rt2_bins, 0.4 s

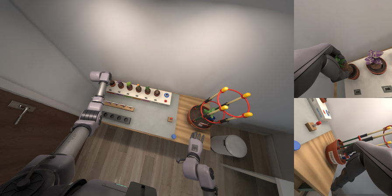R 281 -314 171, 24 -51 -83, 97 11 21, 96, tips 15 -12 123, 26 105 124, 5 106 125, -16 106 122, -40 102 103. L 639 466 154, 0 0 -100, -97 -26 0, 24, tips 15 -25 124, 22 -64 125, 5 -64 125, -12 -58 122, -31 -60 110. Base. Camera 217 14 924, 39 9 -92, 23 -97 0

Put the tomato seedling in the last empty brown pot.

0 128 128 128 128 128 128 0 128 128 128 128 128 128 128 128 128 128 128 128 128 128 128 130 129 121 129 142 128 231 128 128 128 128 128 128 128 128 128 128 128 128 128 128 128 128 128 128
